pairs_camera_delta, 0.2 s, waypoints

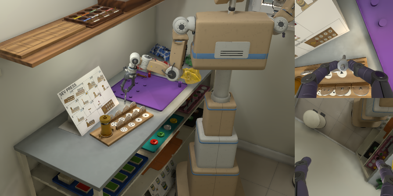R 874 -436 2325, 0 85 53, -100 -1 2, 126, tips 0 -74 146, 0 74 147. L -140 -51 2224, -26 83 49, 76 -13 63, 15, tips 0 15 145, 0 -17 146. Base. Camera 1285, 0 -85 -53

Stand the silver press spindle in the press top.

R: position x=+0 y=+0 z=+0 | L: position x=-34 y=+14 z=-40 rotation rx=-0.3 ry=-0.8 rz=+0.1 grip=-14 thumb thumb_x=+0 thumb_y=-24 thumb_z=-12 index index_x=+0 index_y=+35 index_z=-20 | base forward=+0 left=+0 turn_left=-0.1
